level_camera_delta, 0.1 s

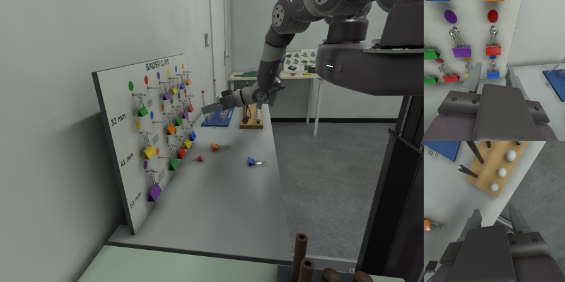R 239 293 1107, -13 97 22, 87 0 49, 63. L -28 253 933, -90 33 29, 35 15 92, 57. Base. Camera 425, -2 39 92, 100 5 0

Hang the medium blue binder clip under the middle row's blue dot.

R500500500500500500500 L519513484477530495500
